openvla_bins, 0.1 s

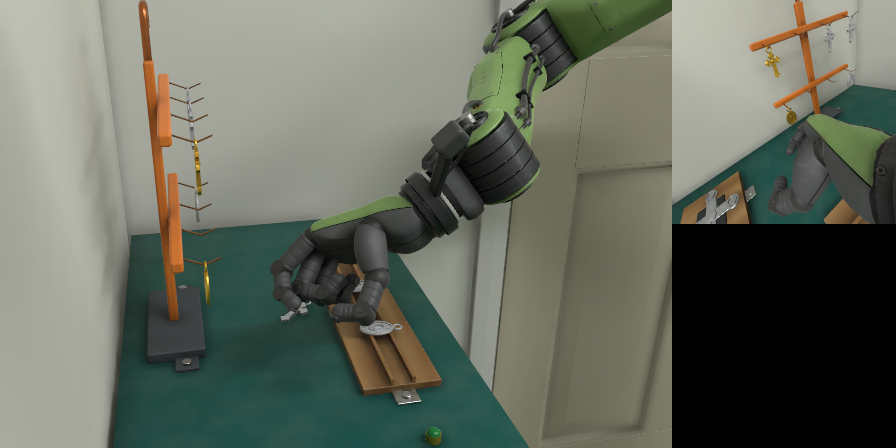R -21 85 653, -37 86 -35, -83 -14 55, 21, tips 17 22 107, 17 72 108, 6 43 74, -10 40 66. Camera 438, 0 -92 -40

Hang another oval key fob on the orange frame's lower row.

127 130 131 137 116 127 56 128 128 128 128 128 128 128 128 128 128 128 128
